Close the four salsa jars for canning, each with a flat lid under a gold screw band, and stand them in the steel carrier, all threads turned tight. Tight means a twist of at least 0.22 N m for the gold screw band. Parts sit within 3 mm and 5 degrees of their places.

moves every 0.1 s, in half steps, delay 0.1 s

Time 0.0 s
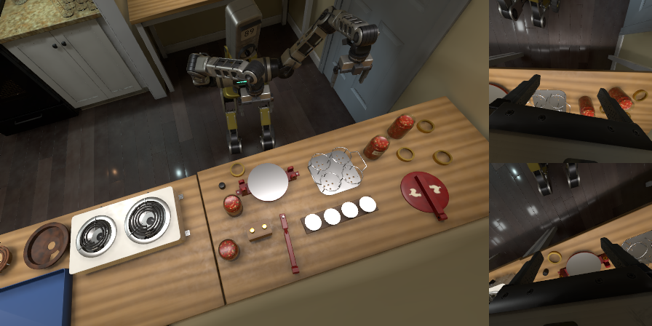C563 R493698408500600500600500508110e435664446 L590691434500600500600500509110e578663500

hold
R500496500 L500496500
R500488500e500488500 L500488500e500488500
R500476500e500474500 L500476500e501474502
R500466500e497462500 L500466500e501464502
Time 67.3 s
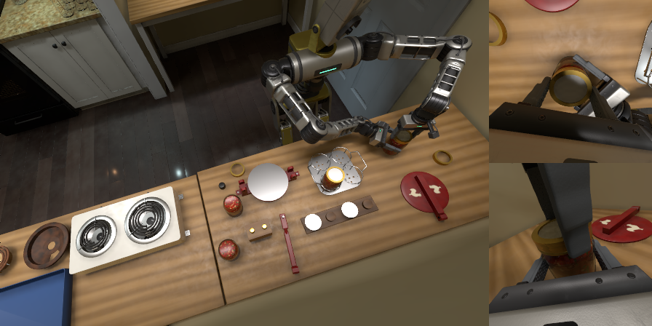C563 R656740385589521460459500409078e550696379 L652729387499600501402499520073e689670449

L498500501500532503500
hold
hold
L500500500500500503515
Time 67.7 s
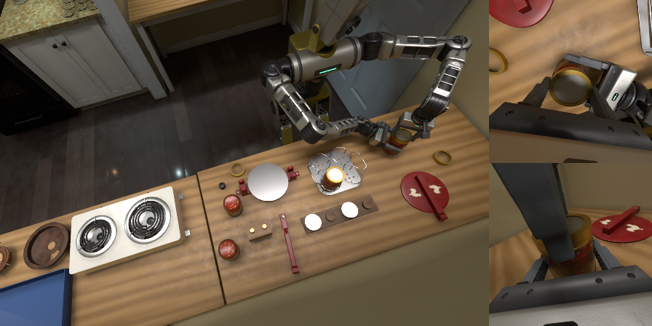C563 R656740385589521460459500409078e550696379 L652729387499600500408499539073e689670449

hold
hold
L500500500501498502500
L500500500501494502500
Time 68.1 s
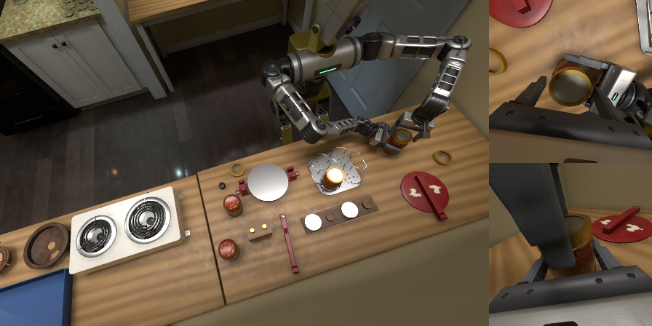C563 R656740385589521460459500409078e550696379 L651729388498600500408498539088e689671450

L499500498500470500500
L500500500500442500500
L500500500500430500500
L500500500500428500500e501492504
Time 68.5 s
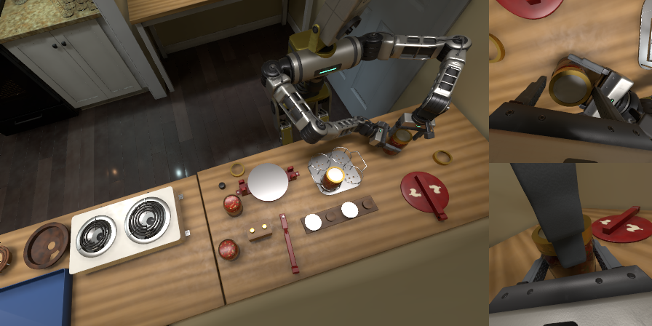C563 R656740385589521460459500409078e549696379 L651729388498600500400498510088e689671450

L500500500500428500500
L500500500500434500500
L500500500500460500500
L500500500500486500472
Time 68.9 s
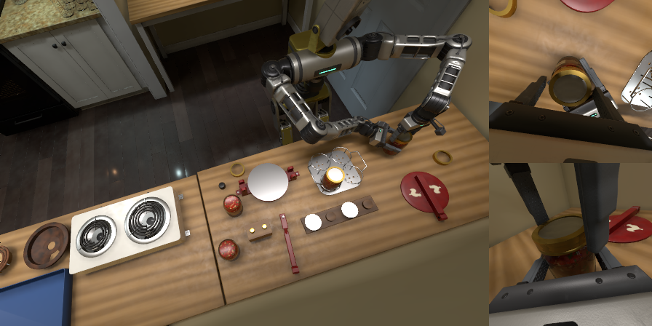C563 R656740385589521460459500409078e549696379 L651729387498600499407498464088e689670450

hold
hold
hold
hold
hold
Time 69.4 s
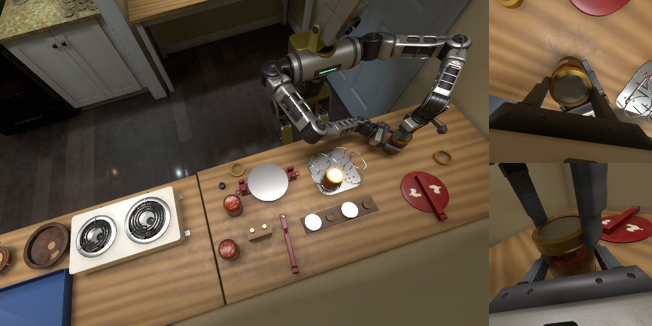C563 R656740385589521460459500409078e549696379 L652729387498600499409498458074e689670450

L500500500500514500500
L500500500500530500500
L500500500500550500500
L500500500500568500500
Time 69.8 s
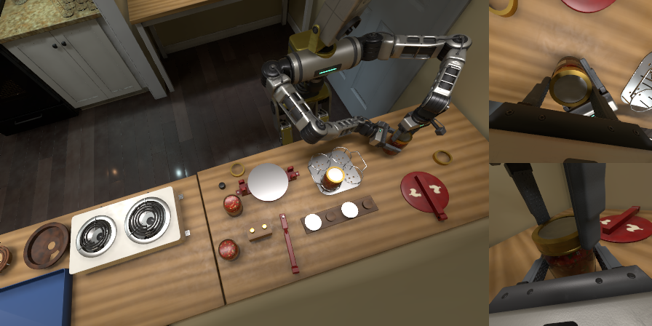C563 R656740385589521460459500409078e549696379 L651729387498600499402498479074e689671450

L500500500500576500500e499494498
L500500500500574500500
L500500500500560500500
L500502500501540502500
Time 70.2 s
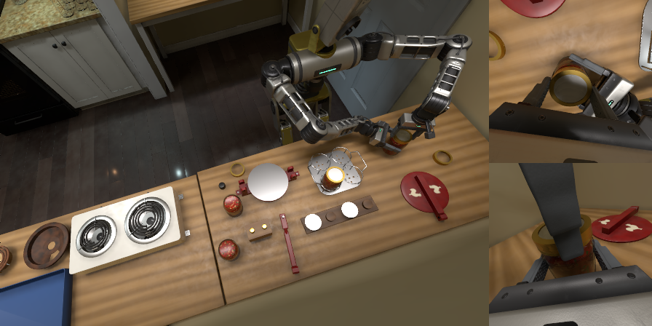C563 R656740385588521458457500410078e550696380 L652729388498600501404498529074e689670449

L500502500501522502500
hold
hold
R501500502500494500533
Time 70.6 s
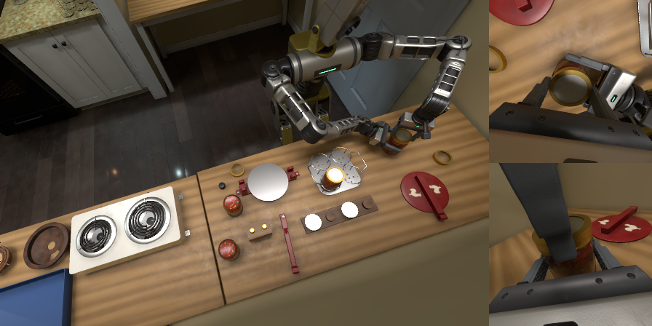C563 R656740385588521458457500410078e550696380 L652729387498600501407498537074e689670449

hold
hold
hold
hold
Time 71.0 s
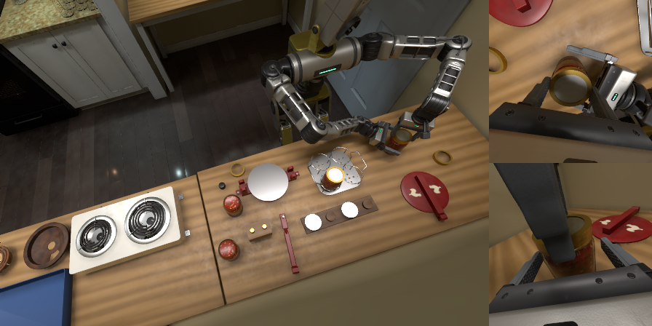C563 R656740385589521460459500409110e550696379 L652729388499600501408498538073e689670449

L500500500498500501500
hold
hold
R485496506 L502492499
